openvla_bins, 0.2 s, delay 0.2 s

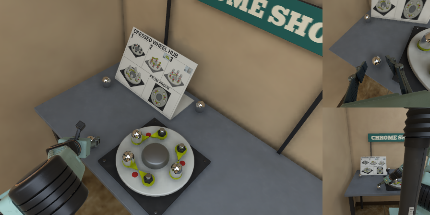R -300 130 1020, -1 -5 100, 100 6 2, 69. Base. Camera 951, 6 -67 -74

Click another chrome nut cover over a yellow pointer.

128 128 128 128 128 128 127 128 128 128
